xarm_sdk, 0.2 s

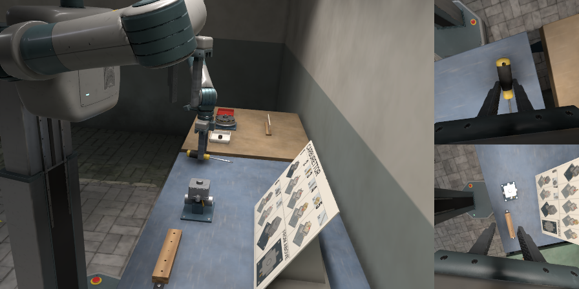R 400 -27 405, 0 -2 -100, 99 -17 0, 56. L 304 458 33, -3 0 -100, -5 100 0, 31. Base. Camera 743 -910 660, -25 90 -37, 96 29 6
right.set_servo_cartesian([400.1, -27.3, 404.6, -179.9, 1.3, 80.2])
right.set_gripper_position(370)
left.set_servo_cartesian([303.6, 457.6, 32.9, 179.9, -1.4, -177.0])
left.set_gripper_position(206)
base.move(0.0, 0.0, 0.0)

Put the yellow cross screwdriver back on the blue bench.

right.set_servo_cartesian([400.2, -27.4, 404.5, -180.0, 1.2, 80.2])
left.set_servo_cartesian([304.5, 457.5, 33.8, 179.8, -1.4, -177.0])
left.set_gripper_position(141)
